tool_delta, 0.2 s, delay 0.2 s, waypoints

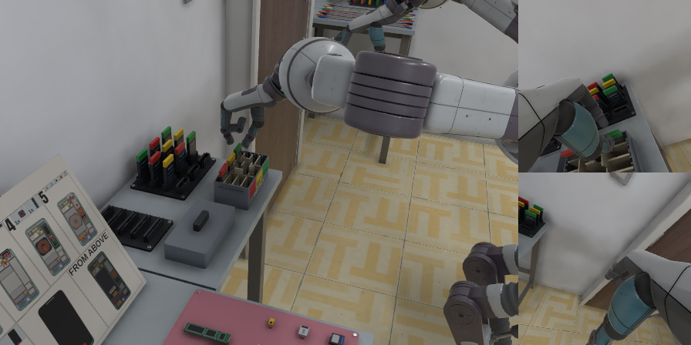R 298 498 1384, 0 100 0, -83 0 55, 119, tips 21 -14 152, 30 130 154, 6 130 155. L -30 627 1155, -10 99 2, 98 10 -15, 7, tips 21 -39 153, 23 -78 155, 9 -54 84. Base. Camera 738, 2 53 85, 100 -4 0

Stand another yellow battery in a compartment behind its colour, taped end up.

R500500500 L488480484500500500497t499499501i500502500m500500506 B500500500
